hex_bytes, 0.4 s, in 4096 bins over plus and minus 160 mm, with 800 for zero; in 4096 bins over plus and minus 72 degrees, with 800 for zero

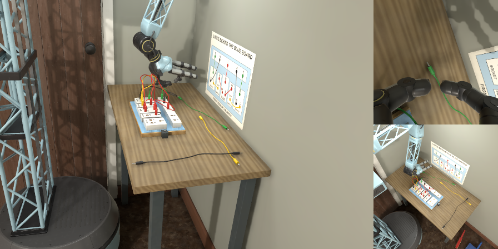R -26 523 1514, 50 77 40, 86 -49 -13, 13, tips 0 -19 158, 30 125 157, 0 17 160, -30 125 157. Camera 616, 4 44 90, 100 -8 0

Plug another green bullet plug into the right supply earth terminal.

82A87D8BA92496A7B3E99800800800800800800800800800800800800
